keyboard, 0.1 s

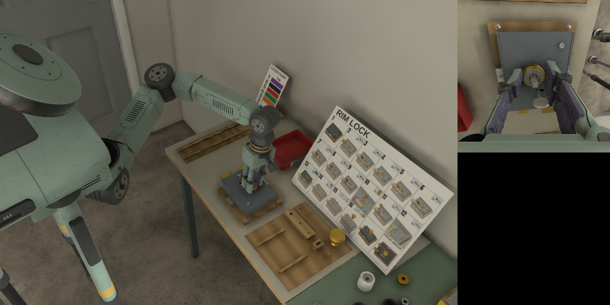R 64 1027 866, -10 99 -8, -83 -13 -54, 35. Base. Camera 1106, -1 72 70, 100 1 0

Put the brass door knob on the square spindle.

> r6
